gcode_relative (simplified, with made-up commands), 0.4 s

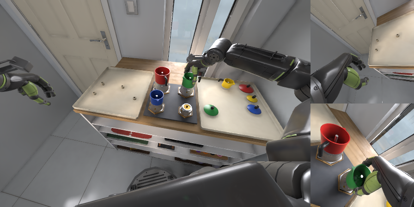R 546 -317 128, -1 0 -100, 100 3 -1, 74, tips 15 2 125, 24 90 126, 7 90 125, -10 40 65, -22 39 59. L 446 334 204, 1 -1 -100, -99 -17 -1, 31, tips 16 -24 124, 23 -69 125, 6 -70 125, -10 -40 66, -21 -39 59. Base. Camera 97 -15 500, 62 -13 -77, -20 -98 0

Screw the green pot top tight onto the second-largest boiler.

T1 G91 G1 X0.2 Y-0.3 Z-1.9 A0.0 B-0.3 C-38.5 S56.4
T1 M100 (thumb) 0.2 12.2 -2.1
T1 M100 (index) 0.0 -10.0 -0.7
T1 M100 (middle) 0.6 -9.6 -2.8
T1 M100 (ring) 0.0 0.0 -2.1
T1 M100 (little) 0.2 0.0 -1.4
T2 G91 G1 X0.0 Y0.6 Z-0.2 A0.0 B0.0 C0.0 S30.4
